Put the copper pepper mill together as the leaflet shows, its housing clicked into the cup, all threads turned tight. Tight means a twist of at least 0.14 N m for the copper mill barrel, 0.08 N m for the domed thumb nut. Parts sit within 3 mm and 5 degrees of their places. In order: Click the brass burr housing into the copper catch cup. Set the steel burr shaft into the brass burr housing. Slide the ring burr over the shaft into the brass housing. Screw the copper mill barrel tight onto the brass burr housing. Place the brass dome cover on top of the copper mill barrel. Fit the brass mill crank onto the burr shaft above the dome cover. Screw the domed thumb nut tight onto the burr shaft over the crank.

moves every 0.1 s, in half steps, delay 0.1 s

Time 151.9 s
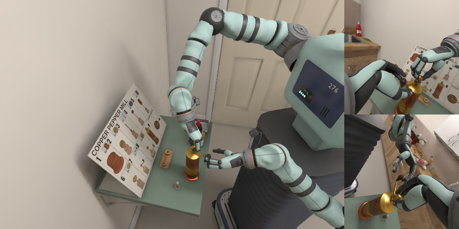C545 R520658367497600496537497407011t512527604i520550605m505550605e539570436 L535657357442547567576500565032t513483605i520438606m505438605e632668302

R504496498500598500500
R502498498498598500500
R502498500500598500500
R504496500500598500500
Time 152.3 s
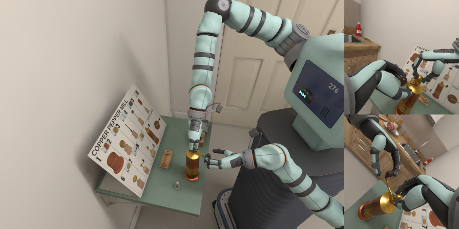C545 R520658366496600498464497407011t512527604i520550605m505550605e542559435 L535657356442547567576500566032t513483605i520438606m505438605e632668302

R502496500500598502500e515482435
R502498500500596502500e504504450
R502498500500596500500e495524462
R502496500502598500500e502522444
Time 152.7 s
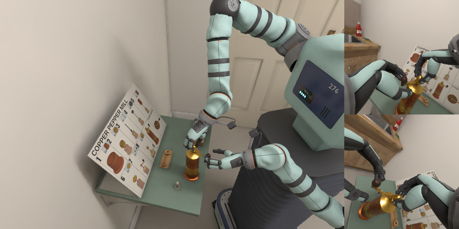C545 R520658367496600501411497455011t512527604i520550605m505550605e545555423 L535657356442547567576500566032t513483605i520438606m505438605e632668302

R504498500502598500500
R504498498500590500500
R506496496500556500500 Li500500499
R504496498500520500500
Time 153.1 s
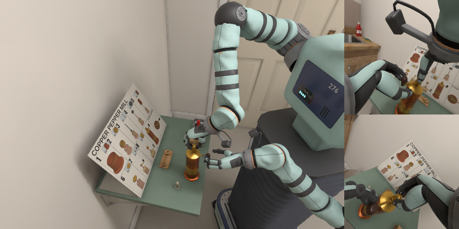C545 R520658367498600504402497521011t513527604i520550605m505550605e547558409 L535657356442547567576500566032t513483605i520438606m505438605e632668302

Rt501511497i499495498
R502498502500500500500t501509498i499496499m500495498
hold
hold
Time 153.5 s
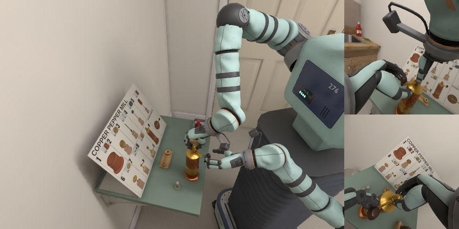C545 R520658366498600504403497525011t513526604i520550605m505550605e548558407 L535657356442547567576500566033t513483605i520438605m505438605e632668302

Rt501507498i499497499m500496498
R502498502t500502499i500499499m500498499
Rt500499500i500501500m500501500
R502498502500492500500t500499500i500501500
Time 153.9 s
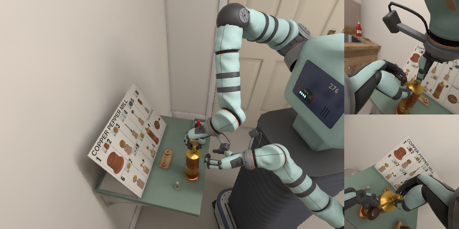C545 R520658366498600504403497525012t513526604i520551605m506551605e548558407 L535657356442547567576500566033t513483605i520438605m505438605e632668302

R502498502500456500500t500498500i500502500m500502500
R502498502500418500500t500497500i500502500m500502500e476502572
R502496504500402500500t500494500i500506500m500507500 Li500500501
R502496506500398500500t500495500i500506500m500508500e478510598
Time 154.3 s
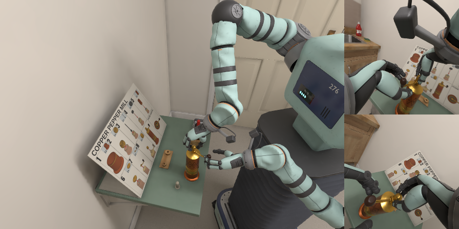C545 R520658366497600504400497493016t512524605i520553605m505553606e545558415 L535657356442547567576500565033t513483605i520438605m505438605e632668302

R500496504498396500500m500508499
R500498502498396500500t500499500m500503500e492510575
R500498502500396500500
R502496500500396500500m500498500
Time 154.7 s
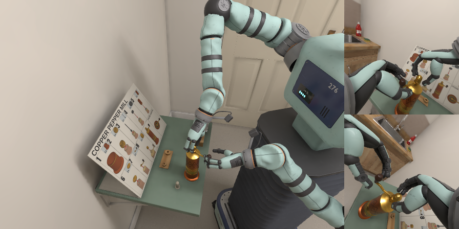C545 R520658367495600501434497425028t512519605i520559605m505561605e542560433 L535657356442547567576500566033t513483605i520438606m505438605e632668302

R502496500500396498500
R500498502500396498500m500499500
R498498502500396500500
R498496502500398500500
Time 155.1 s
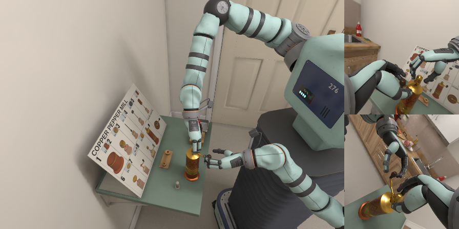C545 R520658367496600497517497401027t512519605i520559605m505559605e541561434 L535657356442547567576500566033t513483605i520438606m505438605e632668302

R500496500500398500500
R502498500500398498500
R504498498502398498500e493562436
R504498498502398500500
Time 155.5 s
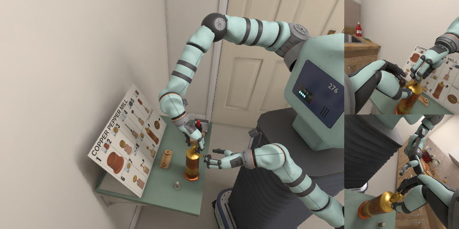C545 R520658367499600495576497435027t512519605i520559605m505559605e539570425 L535657356442547567575500566033t513483605i520438606m505438605e632668302

R502498500500398500500
R504496500500406500500e516542424
R504496498502442500500
R504496500502480502500
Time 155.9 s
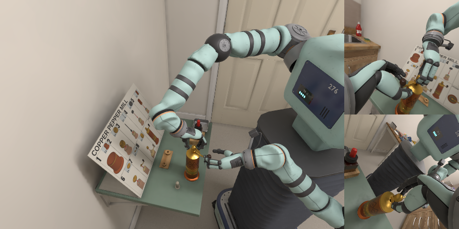C545 R520658366504600496600497509027t512519605i520559605m505559605e540581409 L535657356442547567576500566033t513483605i520438606m505438605e632668302

R502496502500496502500
R504498504
hold
R502496502
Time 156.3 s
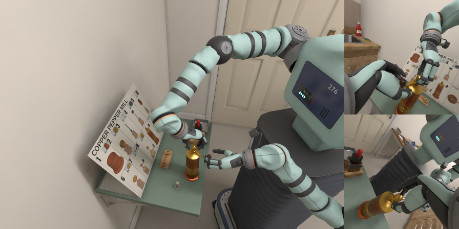C545 R520658366503600496599497513027t512519605i520559605m505559605e541582407 L535657356442547567576500566033t513483605i520438606m505438605e631669302

Rt500503500i500498500m500497500
R502498500502500502500t500505500i500496500m500495500
R500498502504500504500t500505500m500495500
R500496502504500506500t500505500i500496500m500495500
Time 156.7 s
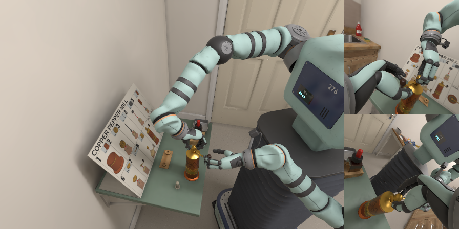C545 R520658366502600498599498513021t512522605i520557605m505556605e541581407 L535657356442547567576500566033t513483605i520438606m505438605e631669302

R502496502504500504500t500504500i500496500m500495500
Rt500504500i500496500m500495500
Ri500495500m500499500
R502498502500500502500t500500499i500495500
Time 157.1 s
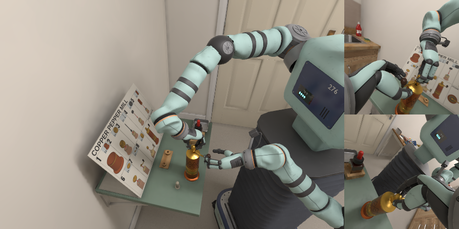C545 R519658367501600500599499513014t513526605i520552605m506552606e542581406 L535657356442547567576500566033t513483605i520438606m505438605e631669302

R502498502500508502500i500497500
R502498502500542500500t501507498i499499499m500495498
R502498504500580500500t501512497i499498498m500493497
R502496506500598500500i499498499m500494498
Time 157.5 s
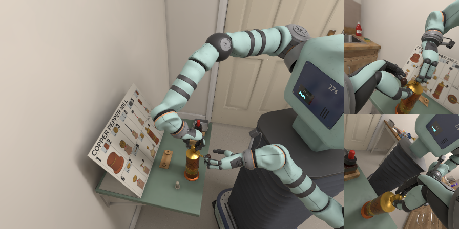C545 R520658366500600501600500491012t512526604i520550605m506552605e541580409 L535657356442547567576500566033t513483605i520438606m505438605e631669302

R502496506498602500500i499496499
R502496504498604500500t501511497m499493498
R504496502498604500500t502512497i499494498m499492497
R504496500498602500500t502514496
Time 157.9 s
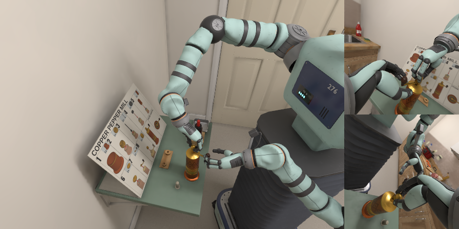C545 R520658367500600501566501425011t512528604i520551605m505552606e538573427 L535657356442547567576500565033t513483605i520438606m505438605e631669302

R504496500498602498500
R504496502498602498500
R504496502500602500500t502513496i498494498m500492496
R504496500500602500500
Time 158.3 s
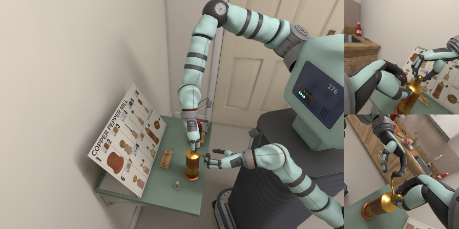C545 R520658367501600500494500400010t512528604i521550605m505551606e541563436 L535657356442547567576500566033t513483605i520438606m505438605e631669302

R504496498500602500500
R502496498500602502500
R502496498500602502500e515482435
R502496500500600500500e501508458
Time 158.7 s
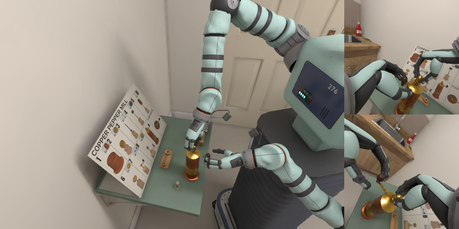C545 R520658367500600499426500433011t512528604i520551605m506551605e545554426 L535657356442547567576500566033t513483605i520438606m505438605e631669302

R502496500502600500500e490530473
R504498500502602500500e496530454 Li500501499
R504498500502594500500
R504496498500558500500
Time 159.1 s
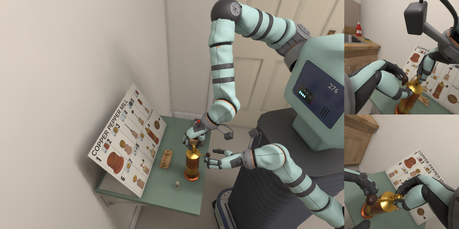C545 R520658367500600499400500503011t513528604i520551605m506551605e545557417 L534657356442547567576500566033t513483605i520438605m505438605e632668302

R506496496500520500500
Rt501511496i499495498m499493497
Rt501509497i499496499m499494498
hold
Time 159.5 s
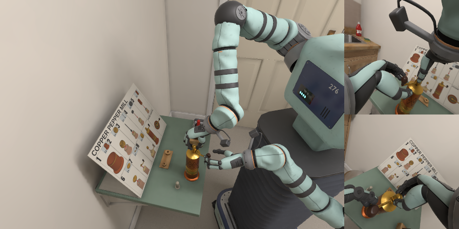C545 R520658366500600500402500520011t512528604i520550605m505551605e547557410 L535657356442547567576500566032t513483605i520438605m505438605e632668302

hold
Rt501507498i499497499m500495498 Li500500501
Rt500502499i500499499m500498499
Rt500499500i500501500m500501500
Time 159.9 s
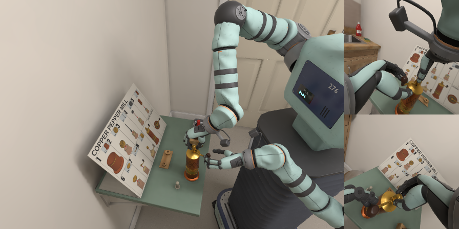C545 R520658366500600500402500519011t512527604i520551605m505551606e547557410 L535657356442547567576500566033t513483605i520438605m505438605e632668302

R502496502500494500500t500499500m500502500
R500496502500458500500t500499500i500502500m500502500
R500496502500420500500t500498500i500503500m500503500
R502496504500402500500t500494500i500506500m500506500e475512594
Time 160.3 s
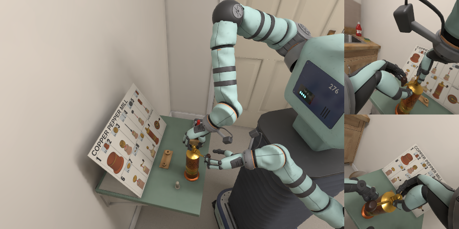C545 R520658366500600500400500498015t512525604i520553605m505554606e545558414 L535657356442547567576500566032t513483605i520438606m505438605e632668302

R502498506498398500500i500506500e483512592
R500498506498398500500
R502498502500396500500t501498500
R502496500500396500500m501500499
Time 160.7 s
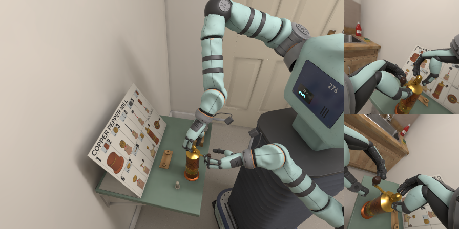C545 R520658367500600500429500429026t512520604i520558605m505559606e542560432 L535657357442547567576500566032t513483605i520438606m505438605e632668302

R502496500500398500500
R502498500500398498500e500500472
R502498500500398498500
R502498502500398500500
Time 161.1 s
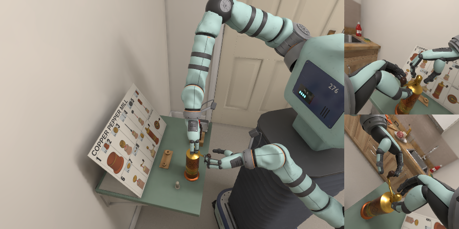C545 R520658366500600500499500400027t513520605i520559605m506559605e542558432 L535657356442547567576500566032t513483605i520438606m505438605e632668302

R502498502500398498500e484550475
R502496502502400498500
R500498502502400500500
R504498500500400500500e494560446
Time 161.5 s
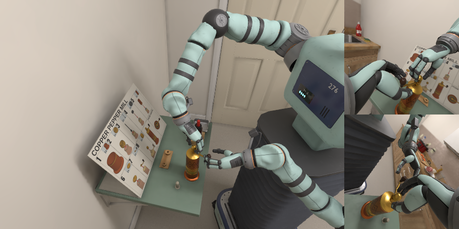C545 R520658367500600500570500428027t513519605i520559605m506559605e540567425 L534657356442547567576500566032t513483605i520438606m505438605e632668302

R506496498500400500500
R504498500502400500500
R504496500502406500500e517540430 Le498498500
R506496500502442500500
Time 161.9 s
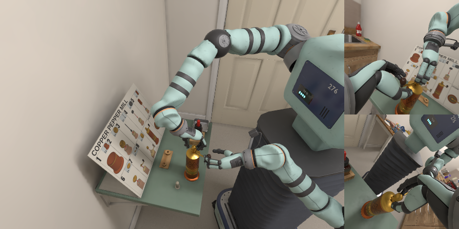C545 R519658367500600500600500496027t513519605i520559605m506559605e540578411 L535657356442547567575500566032t513483605i520438606m505438605e632668302

R506498500500480500500
R504498502500496500500
hold
hold
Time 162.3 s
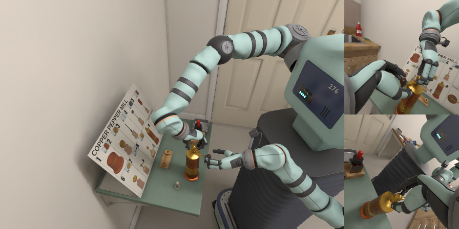C545 R520658366500600500599500513027t513519605i520559605m506559605e541581406 L535657356442547567576500566032t513483605i520438606m505438605e632668302

R500498502t500503500i500498500m500498500
Rt500505500i500496500m500496500
R500498504500500502500t500505500
Rt500505500i500496500m500496500
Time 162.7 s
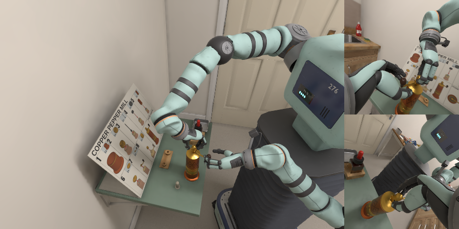C545 R519658366500600500599500513021t513522605i520557605m506556605e541581406 L535657356442547567576500566032t513483605i520438606m505438605e632668302

Rt500504500i500496500m500496500
Rt500504500i500496500m500496500
Rt500504500i500496500m499500500
R502496502500508500500t500499500i500495500m500501500
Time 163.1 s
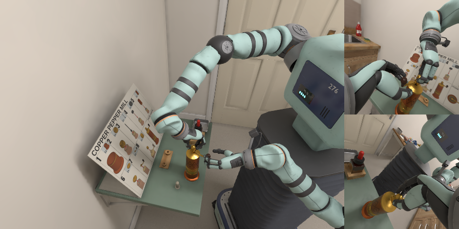C545 R519658367500600500599500513014t513526605i520552605m506553605e541581406 L535657356442547567576500566032t513483605i520438606m505438605e632668302

R502496502500542500500i500495500
R502498504498580500500t500504498i499499499m500497499
R502498506498598500500t501512497i499498499m500495499
R502496506498602500500t501515496i499496498m499493498
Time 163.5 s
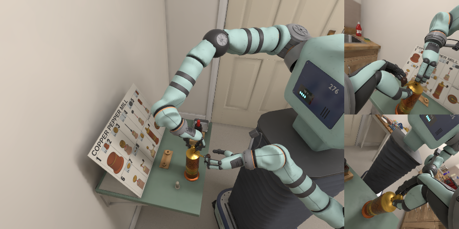C545 R519658367499600501596501473013t513526604i520549605m506554605e539579414 L535657356442547567576500565032t513483605i520438606m505438605e632668302

R504496502500602500500t501513496i499495498m499492497
R504496500500604500500m499491496
R504494500498604500500m500490496
R504494500498602500500
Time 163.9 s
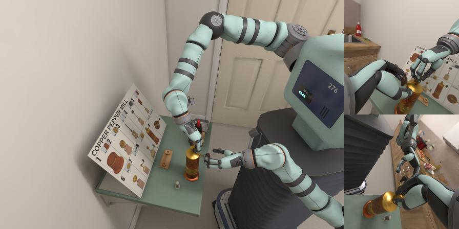C545 R520658367500600501550501413009t513530604i520548604m505554605e538572432 L535657356442547567576500565033t513483605i520438606m505438605e632668302

R504496500498602500500 Li500500499
R504496500498602500500
R502494500500602500500
R502496500500602500500 Li500501500
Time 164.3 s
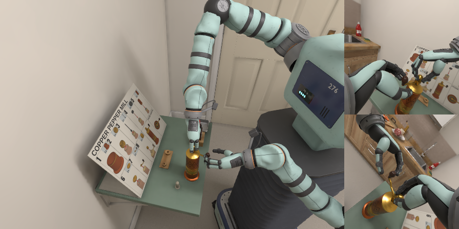C545 R520658367501600500475500403009t513530604i520548604m505554605e542560435 L535657356442547567576500566033t513483605i520438605m505438605e632668302

R502496500500600502500e523466430
R500496498500600502500e515486441
R500496500500602502500e503508458
R502498500500602500500e490532473
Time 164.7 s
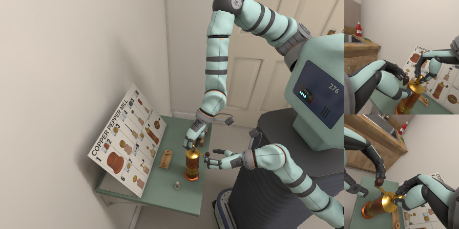C545 R520658367500600499414500448009t513529604i520548604m505554605e546552422 L535657356442547567576500566032t513483605i520438605m505438605e632668302

R502496500500600500500e488540473
R504498502502594500500
R504498500502558500500e507510459
R504496498500520500500t500511496i499497499
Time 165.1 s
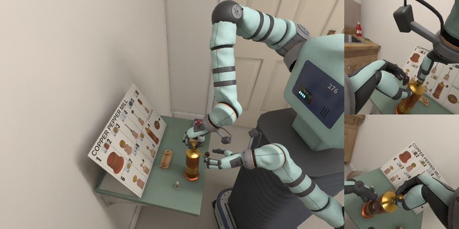C545 R520658367500600500401500516009t513529604i520548604m505554605e545558414 L534657356442547567575500566032t513483605i520438605m505438605e632668302

hold
hold
hold
hold
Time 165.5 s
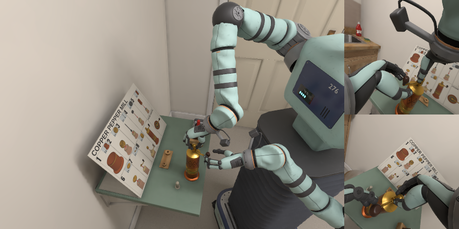C545 R520658367500600500402501520009t513529604i519548604m505554605e545559412 L535657356442547567576500566032t513483605i520439605m505438605e632668302

hold
R500494500
hold
hold
Rt500511497i500498500
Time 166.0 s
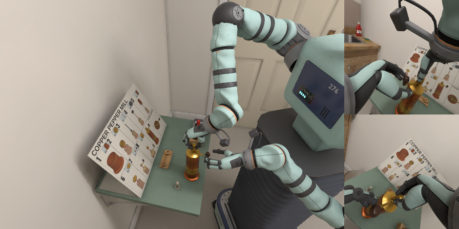C545 R520658366501600500402501520009t512529604i519548604m505554605e545559412 L535657356442547567576500566032t513483605i520439605m505438605e632668302

hold
Rt500506498i500499499m500495498
Rt500500499i500500499m500499500
Rt500499500i500501500m500501500
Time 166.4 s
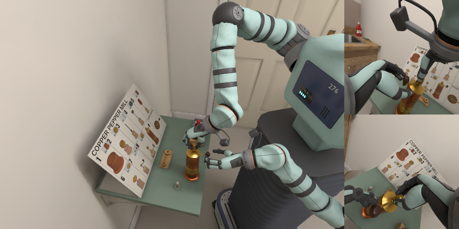C545 R520658367500600499402501520009t512529604i520548605m505554605e545559412 L535657356442547567576500566032t513483605i520439605m505438605e632668302

Rt500499500i500502500m500502500
R502496504500478500500t500499500i500503500m500502500
R502498504500436500500t500498500i499503500m500503500
R502498504500408500500t500493500i500508501m500505500
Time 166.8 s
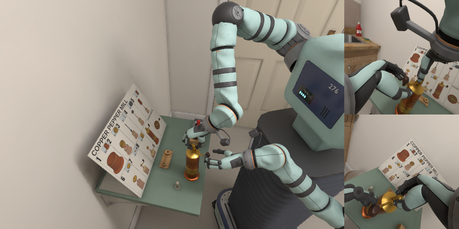C545 R520658366500600500401500513014t512527604i520550604m506556606e545559414 L535657356442547567576500566032t513483605i520439605m505438605e632668302

R500498506500400500500t500492500i500509501m500503500e483510590
R500498506498398500500t500494500
R502496502498398500500t500498500i500503500
R502498500500396500500
